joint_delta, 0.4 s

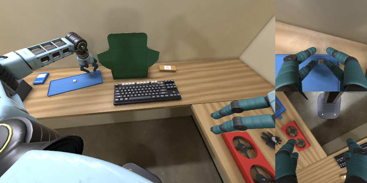R joints 117 51 -72 127 129 -108 -4, 284 -151 1255, 0 0 -100, 0 100 0, 112, tips 19 -66 131, 19 66 131, -19 66 131, -19 -66 131. L joints 94 81 -98 89 -107 73 -34, 504 548 1042, 27 26 -93, 70 -71 0, 22, tips 19 19 131, 19 -19 131, -19 -20 131, -19 20 131. Torso joints 780. Base. Camera 123 33 1475, 58 27 -77, 42 -91 0

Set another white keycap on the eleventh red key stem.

Rt500500500i500500500m500500500r500500500 L487499494500495478503492t500496499i500507498m500508498r500492498 B500500500
